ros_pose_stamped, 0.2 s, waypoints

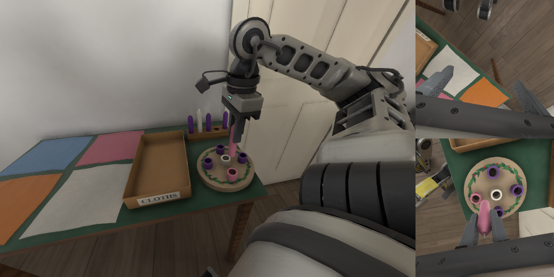R 282 -324 906, 1 -1 -100, 88 -47 1, 21. L 366 170 1005, 0 0 -100, 0 100 0, 110. Base. Head -43 36. Camera 104 -60 1116, 60 -55 -58, -68 -73 0
right_pose: {position: {x: 0.2818, y: -0.3236, z: 0.9059}, orientation: {x: 0.858, y: 0.514, z: 0.002, w: 0.006}}
right_gripper: {position: 0.0210}
left_pose: {position: {x: 0.3659, y: 0.1700, z: 1.0053}, orientation: {x: 0.000, y: 1.000, z: 0.000, w: 0.000}}
left_gripper: {position: 0.1100}
base: {forward: 0.0000, left: 0.0000, turn_left: 0.000}
head: {pan: -0.749, tilt: 0.620}

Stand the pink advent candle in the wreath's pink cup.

right_pose: {position: {x: 0.2614, y: -0.3079, z: 0.8824}, orientation: {x: 0.858, y: 0.514, z: 0.001, w: -0.003}}
right_gripper: {position: 0.0150}
left_pose: {position: {x: 0.3659, y: 0.1700, z: 1.0053}, orientation: {x: 0.000, y: 1.000, z: 0.000, w: 0.001}}
head: {pan: -0.747, tilt: 0.622}
